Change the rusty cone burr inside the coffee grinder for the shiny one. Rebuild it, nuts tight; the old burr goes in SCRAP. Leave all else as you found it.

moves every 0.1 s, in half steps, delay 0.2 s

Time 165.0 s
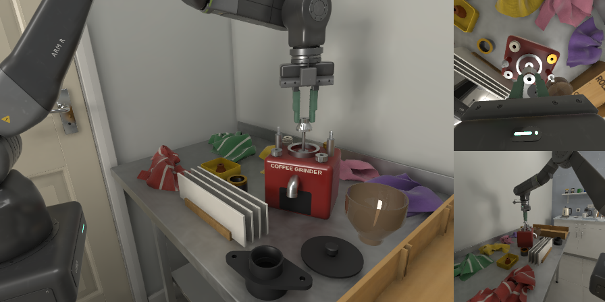C520 R542546407500600500599500489023e457454386

R497508500
R497508500
R499508499
R499510499
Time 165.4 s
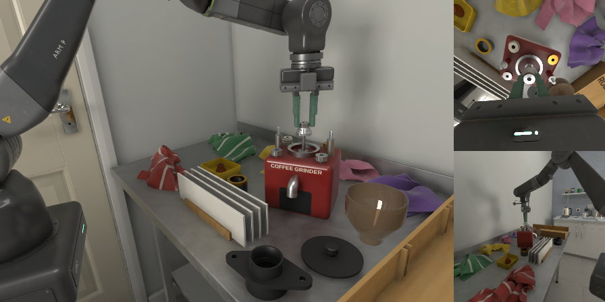C520 R542549407500600500599500489023e458455387

R499510499
R497508500
R497508500
R499508499
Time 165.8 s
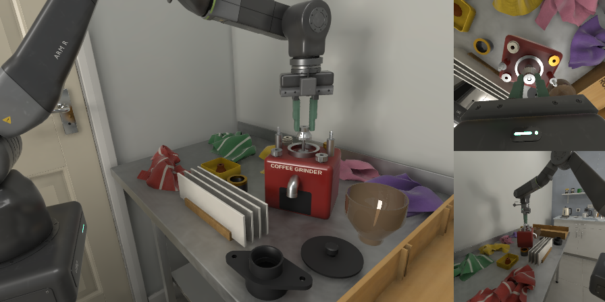C520 R542551407500600500599500489023e459456387

R499510499
R499510499
R497508500
R497508500
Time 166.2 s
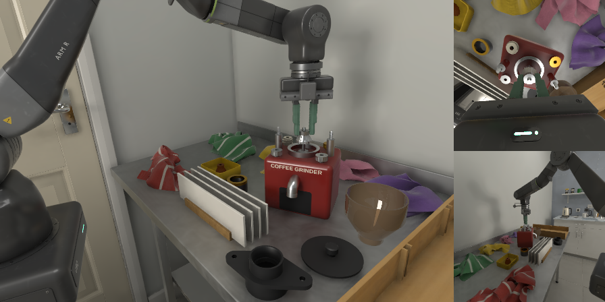C520 R542554407500600500599500489023e459457387

R499508499
R499508499
R499508499
R497510500
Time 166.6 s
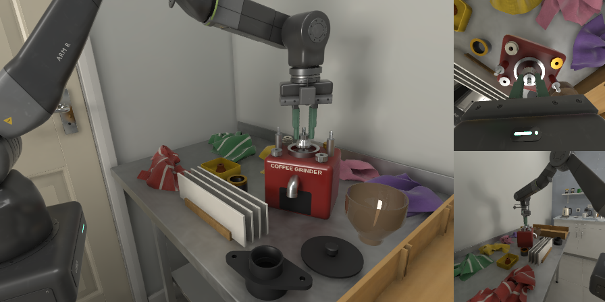C520 R542556407500600500599500489023e460457388

R497510500
R500508500
R500508500
R499506499
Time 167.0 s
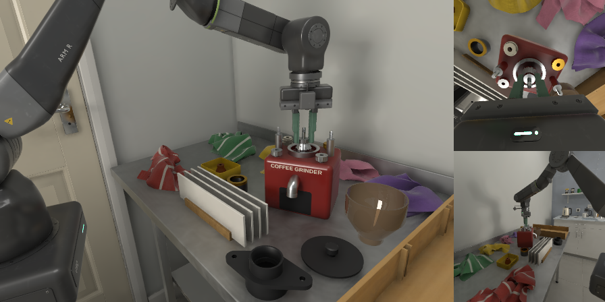C520 R542558407500600500599500489023e461458388

R499498499
hold
hold
hold
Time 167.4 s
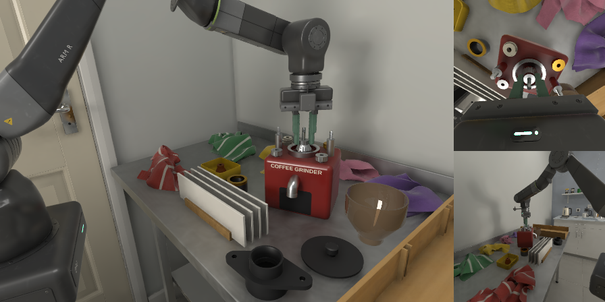C520 R542559407500600500599500489023e461459388

hold
hold
R499498499500500500513
hold
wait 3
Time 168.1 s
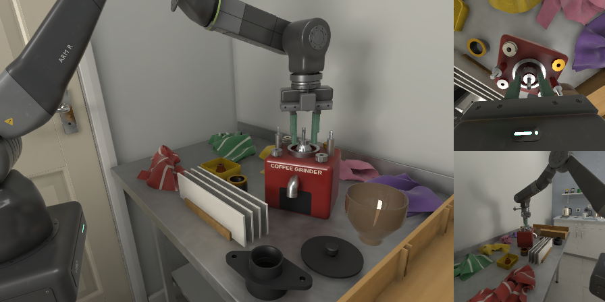C520 R542559407500600500599500489036e461458388

R497482500
R497462500
R497438503501500499500
R497422506
R489432518
